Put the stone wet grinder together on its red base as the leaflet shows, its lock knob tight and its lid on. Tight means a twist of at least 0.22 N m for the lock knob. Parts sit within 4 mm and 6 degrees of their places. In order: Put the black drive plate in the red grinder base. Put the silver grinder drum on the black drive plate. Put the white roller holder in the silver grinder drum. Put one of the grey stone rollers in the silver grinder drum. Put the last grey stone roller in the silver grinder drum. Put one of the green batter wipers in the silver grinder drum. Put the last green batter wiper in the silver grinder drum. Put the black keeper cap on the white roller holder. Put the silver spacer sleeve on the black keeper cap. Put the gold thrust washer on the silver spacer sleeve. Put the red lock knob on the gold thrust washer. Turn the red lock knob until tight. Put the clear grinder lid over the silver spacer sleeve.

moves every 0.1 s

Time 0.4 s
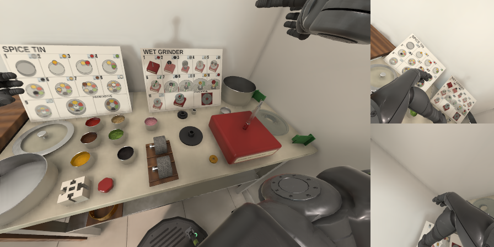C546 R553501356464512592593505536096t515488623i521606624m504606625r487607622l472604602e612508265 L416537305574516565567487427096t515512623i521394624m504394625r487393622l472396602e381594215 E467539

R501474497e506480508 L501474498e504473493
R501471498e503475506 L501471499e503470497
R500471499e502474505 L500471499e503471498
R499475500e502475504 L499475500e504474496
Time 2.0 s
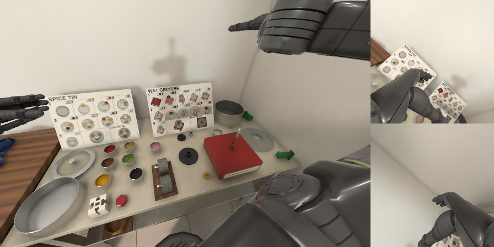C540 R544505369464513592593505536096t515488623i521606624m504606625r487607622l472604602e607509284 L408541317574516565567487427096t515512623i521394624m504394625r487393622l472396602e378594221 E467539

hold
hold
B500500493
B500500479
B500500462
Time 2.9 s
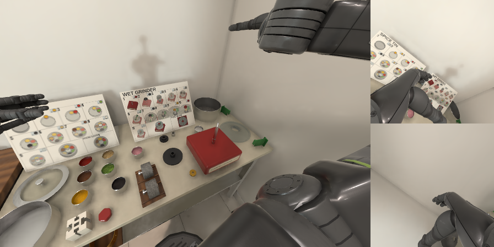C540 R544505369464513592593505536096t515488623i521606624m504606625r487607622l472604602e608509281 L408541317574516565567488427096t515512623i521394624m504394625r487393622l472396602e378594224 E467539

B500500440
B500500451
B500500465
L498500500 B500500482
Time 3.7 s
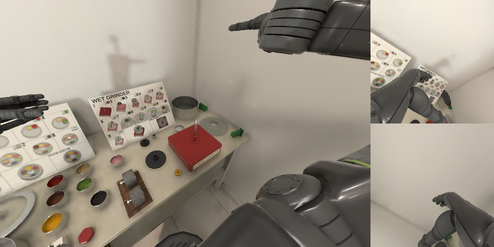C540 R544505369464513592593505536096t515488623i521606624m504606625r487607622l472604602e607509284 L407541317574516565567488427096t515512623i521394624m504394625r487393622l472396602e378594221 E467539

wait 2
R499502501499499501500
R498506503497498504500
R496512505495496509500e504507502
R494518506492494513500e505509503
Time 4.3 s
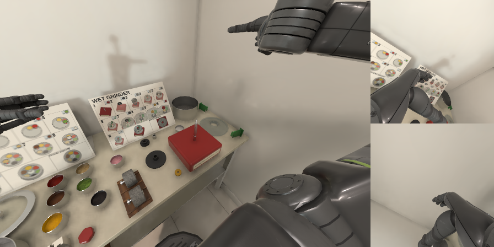C540 R544507370460514591592512538096t515488623i521606624m504606625r487607622l472604602e607511285 L407541317574516565567488427096t515512623i521394624m504394625r487393622l472396602e378594221 E467539

R491523507489492518500e507513504
R486528507486490523500e508518508
R481531507484489527500e509521509
R475533505482487532500e509525511
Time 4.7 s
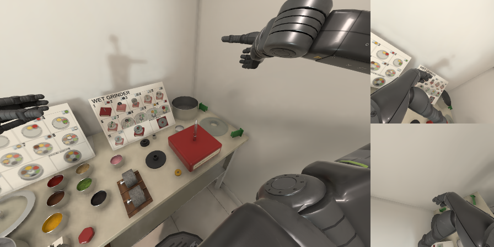C540 R539517372447515584581540544096t515488623i521606624m504606625r487607622l472604602e610517288 L407541317574516565567488427096t515512623i521394624m504394625r487393622l472396602e378594221 E467539

R469531502480486537500e509528513
R462527497477486542500e507531516
R456520494475486546500e505533519
R452512491472485550500e503535521
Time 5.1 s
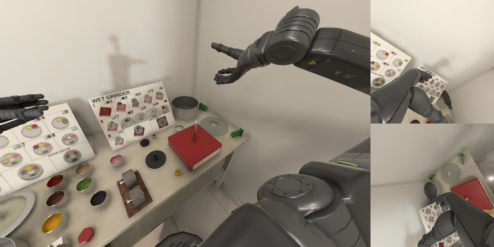C540 R526528372428503569539584537096t515488623i521606624m504606625r487607622l472604602e613529294 L407541317574516565567488427096t515512623i521394624m504394625r487393622l472396602e378594221 E467539

R450502489469485553500e499535524
R451491488466486555500
R454482489463487556500
R459473493460488556500
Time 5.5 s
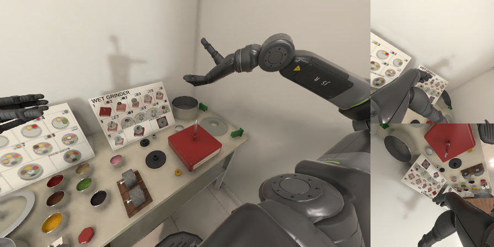C540 R505526367426471560456589489096t515488623i521606624m504606625r487607622l472604602e612543303 L407541317574516565567488427096t515512623i521394624m504394625r487393622l472396602e378594221 E467539

R463468499456488555500
R468467506453488553500
R472470513450489550500e474527534 Le500499500
R473476519448489546500e472520533
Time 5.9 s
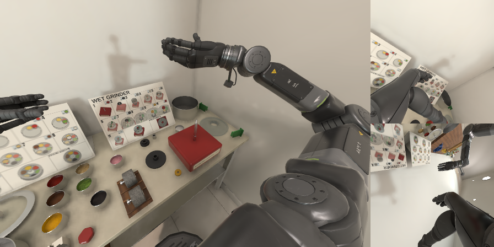C540 R493514369441464573419516443096t515488623i521606624m504606625r487607622l472604602e604555316 L407541317574516565567487427096t515512623i521394624m504394625r487393622l472396602e378594221 E467539

R472483523447490542500
R469494527446491537500
R465504527446492531500
R461513525447493526500
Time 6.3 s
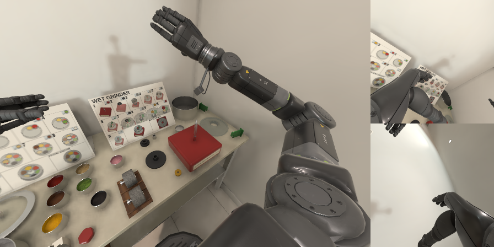C540 R483511379444489582436442449096t515488623i521606624m504606625r487607622l472604602e591560329 L407541317574516565567487427096t515512623i521394624m504394625r487393622l472396602e378594221 E467539

R458521519449495520500
R456528513451496515500
R457532506454497511500e465495519
R458535500457499507500e465492517
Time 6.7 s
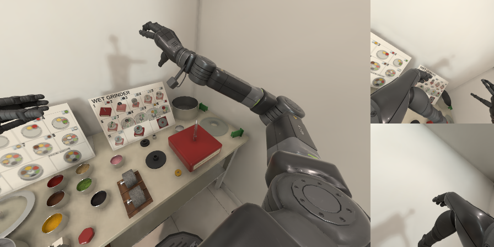C540 R464524386436533569460408507096t515488623i521606624m504606625r487607622l472604602e577560338 L407541317574516565567487427096t515512623i521394624m504394625r487393622l472396602e378594221 E467539

R462535495462500503500e468491514
R465535490466501500500e472488511
R471532488471502498500e473489509
R476528486476502497500e476491507
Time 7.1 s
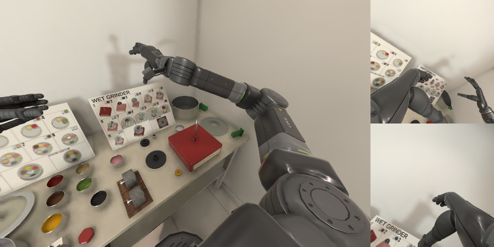C540 R450539383435560547463421550096t515488623i521606624m504606625r487607622l472604602e565555343 L408541317574516565567487427096t515512623i521394624m504394625r487393622l472396602e378594221 E467539

R481525486480502496500e481491505
R486518488484502497500e483492504
R491514490488502497500e490492502
R494510493492501498500e491497502
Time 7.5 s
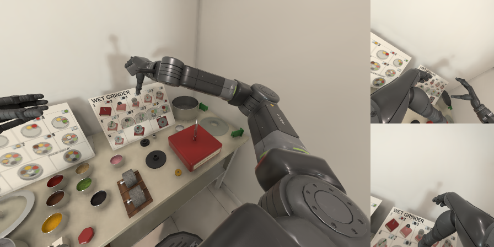C541 R444549378440573533461437568096t515488623i521606624m504606625r487607622l472604602e559553344 L408541317574516565567487427096t515512623i521394624m504394625r487393622l472396602e378594221 E467539

R497503496496500499500e495498501
R500503498e497502501
Re499499500
hold
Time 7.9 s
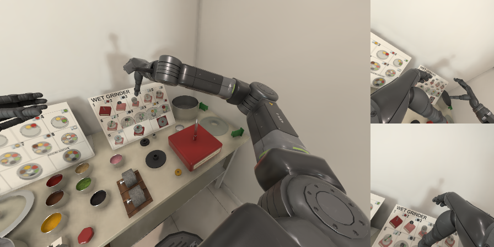C541 R443550377440574530461440570096t515488623i521606624m504606625r487607622l472604602e558551344 L408540317574516565567487427096t515512623i521394624m504394625r487393622l472396602e378593221 E467539

hold
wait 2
R501498499
hold
hold
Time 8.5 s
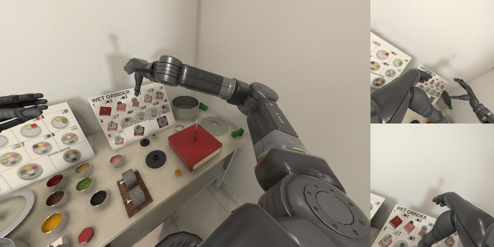C541 R443550377440574530461440570096t515488623i521606624m504606625r487607622l472604602e558552344 L408541317574516565567487427096t515512623i521394624m504394625r487393622l472396602e378594221 E467539

R501498498e499503500
Re494516501
Re488529501
Re485536501
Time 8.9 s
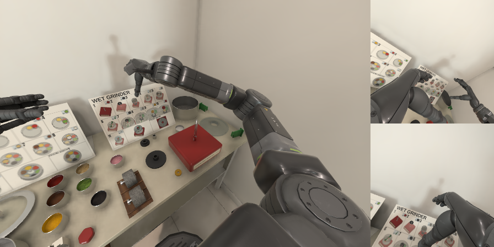C540 R443550377440574530461440570096t515488623i521606624m504606625r487607622l472604602e556558345 L408541317574516565567487427096t515512623i521394624m504394625r487393622l472396602e378594221 E467539

Re482535499
Re480536497
Re478535495
Re475535494
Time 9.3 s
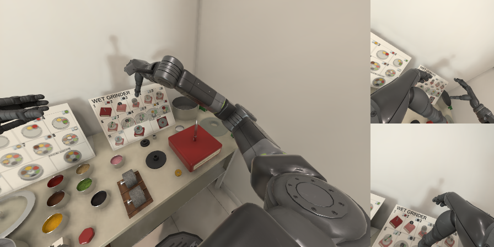C540 R443550377440574530461440570096t515488623i521606624m504606625r487607622l472604602e548572344 L408541317574516565567487427096t515512623i521394624m504394625r487393622l472396602e378594220 E467539

R500499499e472535492
Re468534489
Re466532487
Re464530485
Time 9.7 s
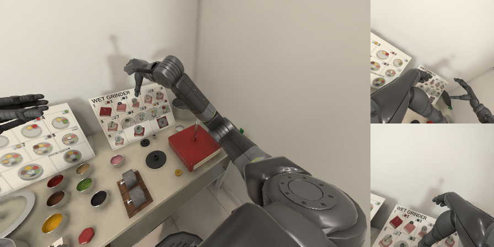C540 R443550377440574530461440570096t515488623i521606624m504606625r487607622l472604602e537585340 L408541317574516565567487427096t515512623i521394624m504394625r487393622l472396602e378594221 E467539

Re462528482
Re459524479
Re458521477
Re457517476
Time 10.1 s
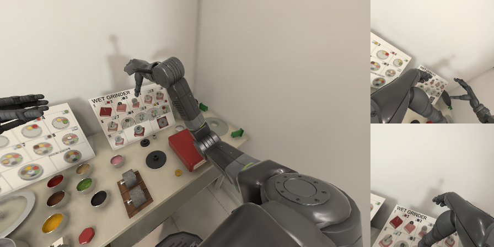C540 R443550377440574530461440570096t515488623i521606624m504606625r487607622l472604602e521595332 L408541317574516565567487427096t515512623i521394624m504394625r487393622l472396602e378594221 E467539

Re456513474
Re461508476
hold
hold
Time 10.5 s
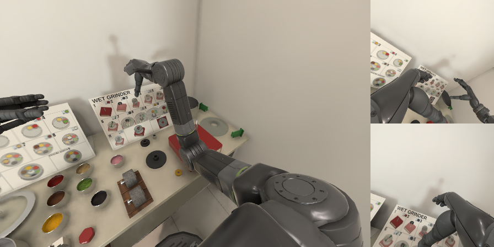C540 R443550377440574530461440570096t515488623i521606624m504606625r487607622l472604602e508599324 L408541317574516565567487427096t515512623i521394624m504394625r487393622l472396602e379594221 E467539

hold
hold
B500498500
B502491500
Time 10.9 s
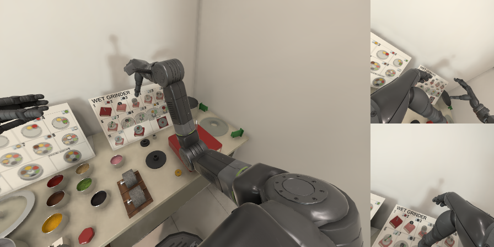C540 R443550377440574530461440570096t515488623i521606624m504606625r487607622l472604602e508599324 L408541317574516565567487427096t515512623i521394624m504394625r487393622l472396602e378594221 E467539

B504480500
B506469500
B507459500
B509451500
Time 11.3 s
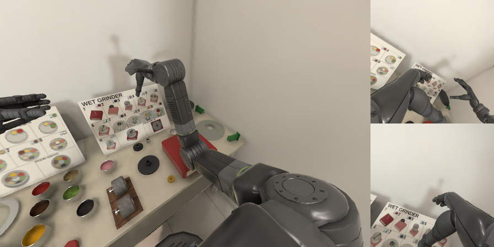C540 R444550378440574530461440570096t515488623i521606624m504606625r487607622l472604602e507599323 L408541318574516565567487427096t515512623i521394624m504394625r487393622l472396602e377594220 E467539

B510444500
B511439500
B511436501
B512434501
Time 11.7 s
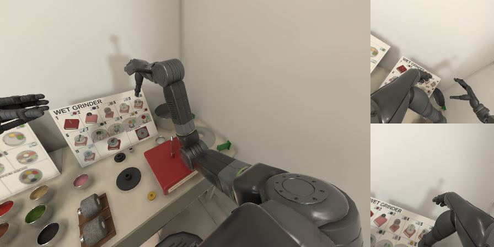C540 R443550377440574530461440570096t515488623i521606624m504606625r487607622l472604602e505599322 L408541317574516565567487427096t515512623i521394624m504394625r487393622l472396602e376594219 E467539

B512433500
B512434500
B512437500
B511443500
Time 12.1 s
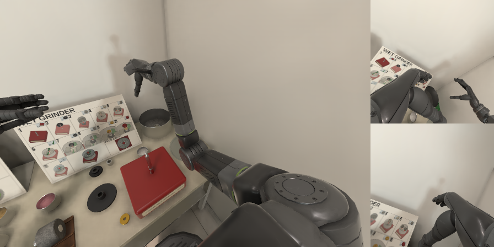C541 R443550377440574530461440570096t515488623i521606624m504606625r487607622l472604602e504599321 L407541317574516565567487427096t515512623i521394624m504394625r487393622l472396602e375594218 E467539

B509451500
B507458501
B506468500
B504477500
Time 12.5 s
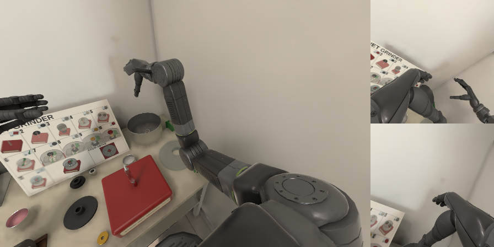C541 R443550377440574530461440570096t515488623i521606624m504606625r487607622l472604602e505599322 L407541316574516565567488427096t515512623i521394624m504394625r487393622l472396602e376594219 E467539

B502488500
hold
hold
hold
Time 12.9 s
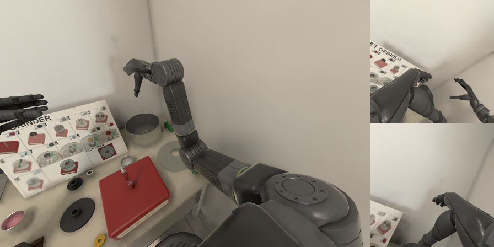C540 R443550377440574530461440570096t515488623i521606624m504606625r487607622l472604602e508599324 L407541317574516565567487427096t515512623i521394624m504394625r487393622l472396602e379594221 E467539

hold
hold
E502500
E518504
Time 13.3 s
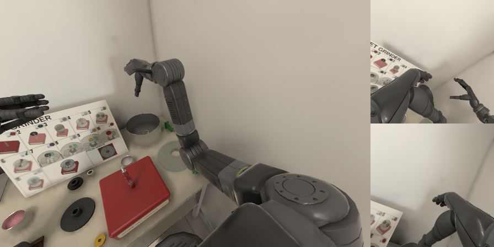C541 R444550377440574530461440570096t515488623i521606624m504606625r487607622l472604602e508599324 L408541317574516565567487427096t515512623i521394624m504394625r487393622l472396602e378594221 E467539

E548509
E582516
E607521
E618523
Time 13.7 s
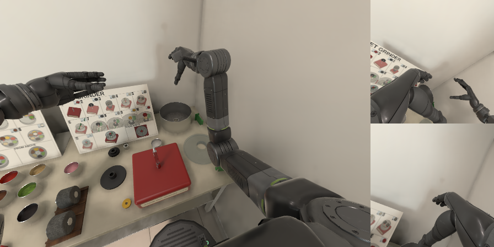C545 R495549387454574548487440579096t515488623i521606624m504606625r487607622l472604602e538598315 L442540342592516537539487409096t515512623i521394624m504394625r487393622l472396602e382593262 E486543

E610521
E584516
hold
hold
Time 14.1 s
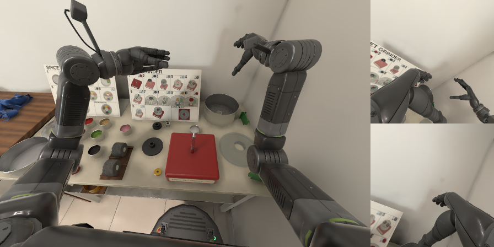C548 R548547379473574561514440579096t515488623i521606624m504606625r487607622l472604602e564597297 L482539355599516503506487401096t515512623i521394624m504394625r487393622l472396602e398591299 E506547

hold
hold
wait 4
Ri501500500r500495501
Rm501500500r500472499l501485506
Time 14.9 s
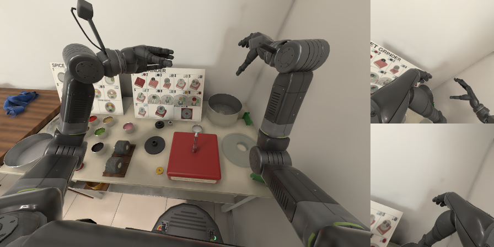C549 R550547378474574562515440579096t515488623i521606624m504606625r487607622l472604602e565597296 L484539355599516502504487401096t515512623i521394624m504394625r487393622l472396602e399591301 E507547

Ri502500500m502500500r501440477l505454502
Rr502441452l507437478
Rr504465447l506452454
Rr503492466l504480458
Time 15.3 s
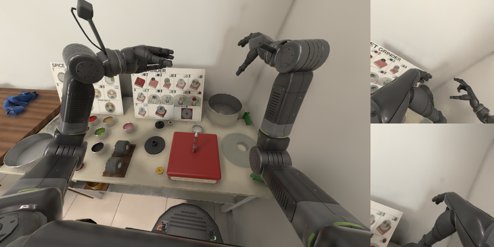C549 R550547378474574562515440579096t515488623i523606624m506606625r490542588l477547595e565597296 L484539355599516502504487401096t515512623i521394624m504394625r487393622l472396602e399591301 E507547

Rr500500488l501498479
Rr500500497l500501493
Rl500501497
Li499500500m500513500r500505501
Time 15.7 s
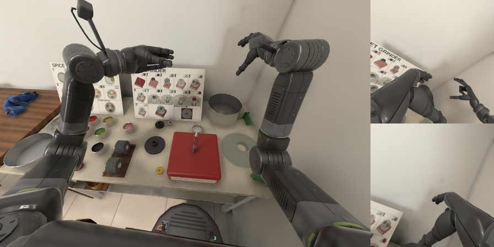C549 R550547378474574562515440579096t515488623i523606624m506606625r490540566l478539561e565597296 L484539355599516502504487401096t515512623i521394624m504394625r487393622l472396602e399591301 E507547

Li496500500m500539491r500528499l501515506
Li495500500m501557468r501560478l505546502
Li495500500m502547453r502559452l507563478
Lm502524459r504535447l506548454
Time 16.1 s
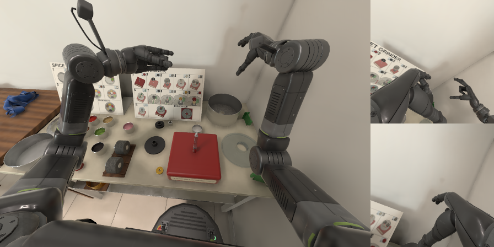C549 R550547378474574562515440579096t515488623i523606624m506606625r490540566l478539560e565597296 L484539355599516502504487401074t515512623i516395624m505451596r488451601l475442604e399591301 E507547

Ll503520458
Lr500500488l501502479
Ll500499493
Lr500500499l500499497
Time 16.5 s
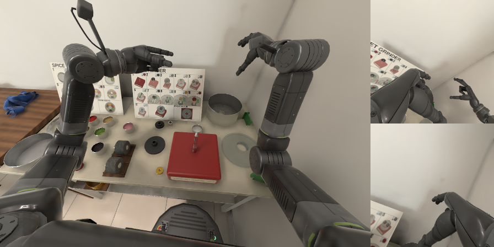C549 R550547378474574562515440579096t515488623i523606624m506606625r490540566l478539560e565597296 L484539355599516502504487401071t515512623i515395624m506457575r490460567l478462562e399591301 E507547

R501500500499501500500t500504501i501493501m500496500 L498501497500500501500t500496501i500510501l500499497
R504504504497504501500t500510501i501487501m500490500e509497500 L491507494501502503500t500490502i500515502
R507509509495507501500t500511501i500486501m500488500e516495500 L483515490501503507500t500489501i500516501
R510513513494510501500t500512500i500488500m500488500e518493500 L475524487501505510500t500487500i500513500l501500500
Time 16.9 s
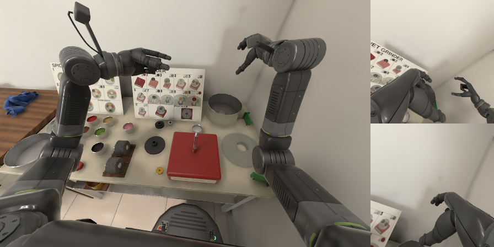C549 R551549380476576560519443580084t515497624i524593626m506598625r490540566l478539560e568596296 L480542354598520500503488401056t515504625i515409625m506457574r490460566l478461560e396592298 E507547

R512516516492512502500t500512500i500488500m500488500e516491501 L471532484502506513500t500490500i500512500
R513519518491514503500t500513500i500489500m500488500e517488502 L471539484502507514500t500489500i500511500
R514521519490515504500t500514500i500489500m500488500e518486503 L474544485503508515500t500488500i500505500
R515524519490516504500t500512500i500488500m500488500e517485504 L478548488503508515500t500489500i500504500
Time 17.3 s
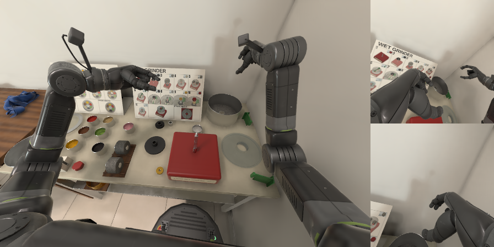C548 R556557388484583554536454581055t515511624i524579626m506583625r490540566l478539560e575591297 L469558348592538493496491401036t515490625i515422625m506457574r490460566l479461560e385593285 E507547

R515525519490516505500t500510500i500488500m500488500e511485505 L481550489503508515500t500495500i501507500
R514527518490516505500t500509500i500494500m500488500e501488506 L485551491503507515500t500502500i500501500
R512527516490516506500t500509500i500495500m500495500e499488506 L487552492504507515500t500498500
R511528515490516507500t500503500m500495500e498488506 L490553493504507515500
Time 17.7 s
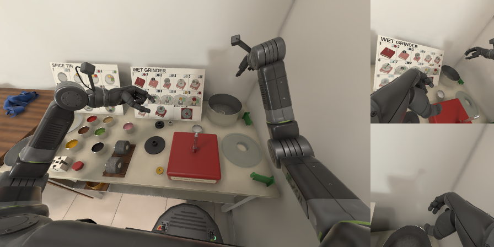C549 R561568395488589545556469577031t515523624i524569626m506569625r490540566l478539560e577586299 L462579344582556486487494401030t515486625i515425625m506457574r490460566l479461560e379595274 E507547

R512530514491517507500t500503500e499486507 L491554494504506515500i500499500
R511531513491517507500t500503499i500497499m500497499l501500499e495488507 L494554494505506514500
R511531511492516508500t500501500i500499500m501499500e491492507 L495555495505506514500
R509529510493515508500t500503499i500498499m500498499 L496555495505506514500
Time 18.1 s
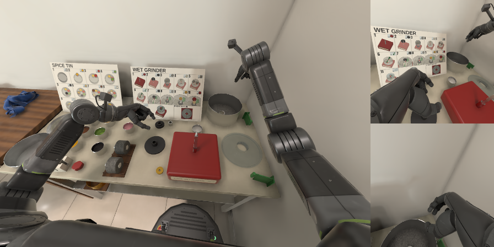C549 R566581400488593536575485565024t515527624i524565625m506566625r490540566l479539560e575581302 L458601342568571484480497402028t515483625i515423625m506457574r490460566l479461560e378598267 E507547

R508527508494513507500t501509498i499496499m500495499r500501498l500500498 L496553495505505513500
R505524506495511506500t500501500i500501500m500500501r500501500l500500501 L496549495505505512500
R505520504496510505500t500498501m500502501l500500501 L496541496504504510500
R504516503497508505500r500500501l500500501 L498530497503503508500
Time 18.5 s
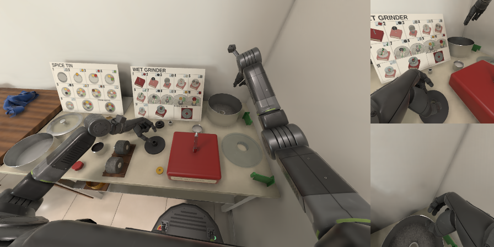C549 R568591403485594531585496552021t515530624i524565625m506565625r490541566l479539560e570580304 L455622341555582484473499404028t515483625i515423625m506457574r490460566l479461560e378600262 E507547

R504511502498506503500 L499518498502502505500
L500508499
L500502499501500501500
hold
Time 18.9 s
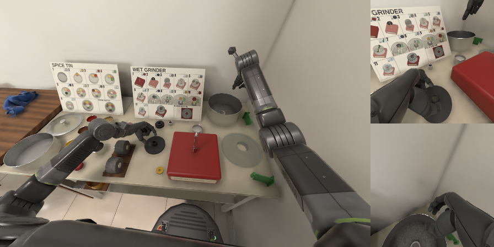C549 R568594404484594530588500547024t515528624i524566625m506567626r490541566l479539560e568579304 L455627341551585485471500404028t515483625i515423625m506457574r490460566l479461560e379601261 E507547

hold
L501498499
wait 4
L501498498
hold
